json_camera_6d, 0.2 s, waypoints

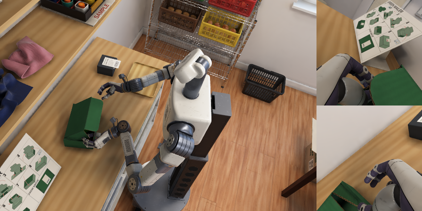R -334 -62 1705, -77 64 2, -47 -59 66, 40, tips 15 20 124, 24 75 125, 6 74 125, -10 40 66, -21 39 60. L -402 181 1576, -95 -9 31, 25 -79 56, 0, tips 16 -38 124, 24 -52 126, 6 -53 125, -10 -43 56, -22 -42 51. Base. Camera 2366, 15 -59 -79
{"right": {"position": [-0.334, -0.062, 1.705], "rotation": [-0.433, -0.500, -0.750, -0.466, -0.589, 0.661], "gripper": 0.040, "thumb": [0.015, 0.020, 0.124], "index": [0.024, 0.075, 0.125], "middle": [0.006, 0.074, 0.125], "ring": [-0.010, 0.040, 0.066], "little": [-0.021, 0.039, 0.060]}, "left": {"position": [-0.402, 0.181, 1.576], "rotation": [-0.194, -0.605, -0.772, 0.255, -0.791, 0.556], "gripper": 0.000, "thumb": [0.016, -0.038, 0.124], "index": [0.024, -0.052, 0.126], "middle": [0.006, -0.053, 0.125], "ring": [-0.010, -0.043, 0.056], "little": [-0.022, -0.042, 0.051]}, "base": [0.000, 0.000, 0.000]}

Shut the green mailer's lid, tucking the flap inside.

{"right": {"position": [-0.337, -0.060, 1.691], "rotation": [-0.385, -0.293, -0.875, -0.589, -0.652, 0.477], "gripper": 0.045, "thumb": [0.015, 0.016, 0.124], "index": [0.024, 0.077, 0.125], "middle": [0.006, 0.077, 0.125], "ring": [-0.010, 0.040, 0.066], "little": [-0.021, 0.039, 0.060]}, "left": {"position": [-0.402, 0.181, 1.577], "rotation": [-0.194, -0.606, -0.771, 0.255, -0.790, 0.557], "gripper": 0.000, "thumb": [0.017, -0.045, 0.122], "index": [0.022, -0.044, 0.122], "middle": [0.006, -0.052, 0.124], "ring": [-0.010, -0.043, 0.056], "little": [-0.022, -0.042, 0.051]}, "base": [0.000, 0.000, 0.000]}
